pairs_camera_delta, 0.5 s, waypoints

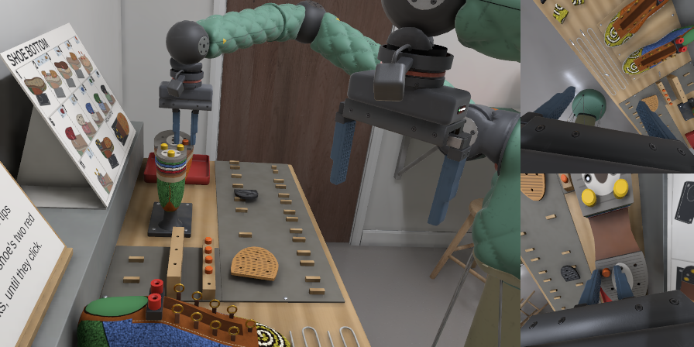R -168 -78 1042, -9 91 40, -99 -4 -13, 25. L 137 19 511, -9 91 40, -73 -33 59, 110. Camera 524, 10 -91 -40

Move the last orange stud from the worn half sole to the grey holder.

R: position x=+1 y=+0 z=-1 rotation rx=+0.0 ry=+0.0 rz=-0.1 grip=-25 | L: position x=+0 y=+0 z=+0 rotation rx=+0.0 ry=+0.0 rz=+0.0
